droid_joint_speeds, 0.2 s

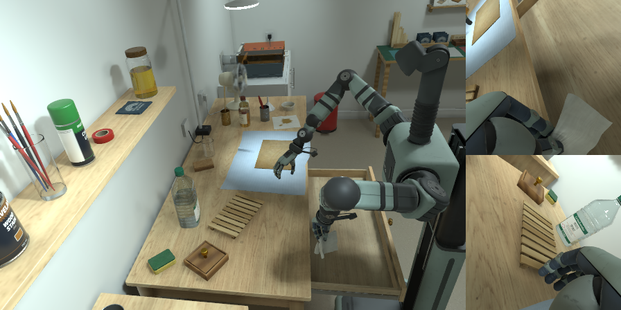R joints 131 45 18 113 3 3 -69, 510 -217 904, 7 5 -100, 80 60 9, 58, tips 12 4 105, 17 75 106, 4 75 105, -11 75 102. L joints 120 30 38 134 26 13 -67, 339 104 857, -9 23 -97, -41 88 24, 0, tips 13 -32 105, 18 -44 106, 5 -44 106, -11 -39 102. Torso joints 726. Base. Camera 385 1050 1858, 23 -81 -54, -97 -21 -10

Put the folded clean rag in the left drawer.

[0.00, 0.00, 0.00, 0.00, 0.00, 0.00, 0.00, 0.28, 0.000, 0.000, 0.000, 0.000, 0.000, 0.000, 0.000, 0.000, 0.000, 0.000, 0.000, 0.000, -0.07, -0.15, -0.08, 0.12, 0.04, -0.01, -0.36, 1.00, 0.000, 0.000, 0.000, 0.000, 0.000, 0.000, 0.000, 0.000, 0.000, 0.000, 0.000, 0.000, 0.000, 0.000, 0.000, 0.00]
